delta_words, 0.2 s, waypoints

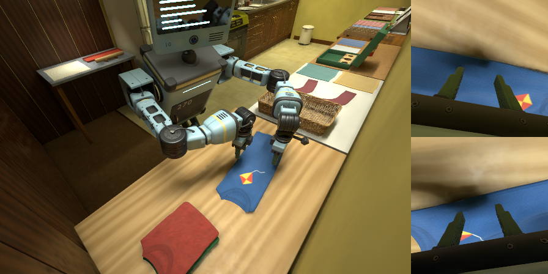R 143 692 645, 1 100 0, 56 0 83, 56. L 305 691 601, 0 100 0, -56 0 -83, 56. Base. Camera 766, -3 67 74, 100 4 0

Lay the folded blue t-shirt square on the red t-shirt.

R right 6 down 7 away 8 tipaway 0 L left 6 down 7 near 9 tipaway 0 B500500500
